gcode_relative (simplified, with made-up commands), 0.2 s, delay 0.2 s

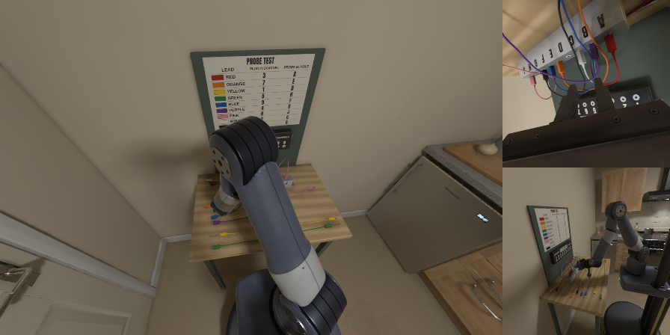R 529 110 1007, 79 -38 -47, 43 90 -1, 28. Base. Head -8 45. Camera 21 143 1609, 70 -10 -71, -14 -99 0

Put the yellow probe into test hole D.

G91 G1 X-31.8 Y7.8 Z9.9 A6.4 B9.0 C-9.8 S27.8
